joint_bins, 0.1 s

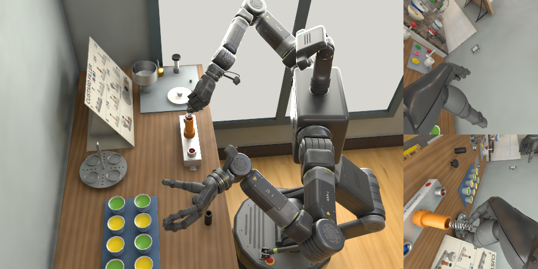R joints 126 38 -107 119 77 -33 -15, 485 -6 194, 69 7 -72, -10 99 0, 7, tips 15 33 124, 15 63 125, 7 45 62, -10 43 56, -22 42 51. L joints 3 91 29 119 18 -81 159, 475 559 400, 98 19 2, 19 -98 3, 96, tips 15 12 123, 21 -106 124, 4 -106 125, -13 -107 122, -28 -104 102. Torso joints 227. Base. Camera 342 1149 1302, 6 -68 -73, -99 -10 1

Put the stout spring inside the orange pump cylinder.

126 128 127 129 124 129 130 0 128 128 128 128 128 128 128 128 128 128 128 128 128 128 128 128 128 128 128 128 128 128 255 128 128 128 128 128 128 128 128 128 128 128 128 128 128 128 128 128 128 128
